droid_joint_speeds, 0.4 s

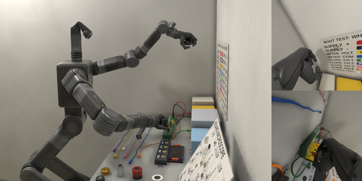R joints 50 51 -79 106 -15 -20 4, 540 -132 809, 90 -4 -43, 5 100 1, 0, tips 18 36 106, 19 57 107, 7 45 63, -10 43 56, -22 42 51. L joints 101 -2 -34 45 20 -80 44, 724 53 1258, 38 -20 -90, -91 -26 -32, 8, tips 18 -30 106, 18 -64 108, 6 -43 74, -10 -40 66, -22 -39 59. Torso joints 264. Base. Camera 267 -1493 1339, 6 98 -21, 100 -7 -5

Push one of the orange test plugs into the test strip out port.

[0.00, -0.01, 0.00, 0.00, 0.00, -0.01, 0.00, 1.00, 0.000, 0.000, 0.000, 0.000, 0.000, 0.000, 0.000, 0.000, 0.000, 0.000, 0.000, 0.000, 0.000, 0.000, 0.000, 0.00, 0.00, 0.00, 0.00, 0.00, 0.00, 0.00, 0.91, 0.000, 0.000, 0.000, 0.000, 0.000, 0.000, 0.000, 0.000, 0.000, 0.000, 0.000, 0.000, 0.000, 0.000, 0.000, 0.000, 0.000, 0.000, 0.000]
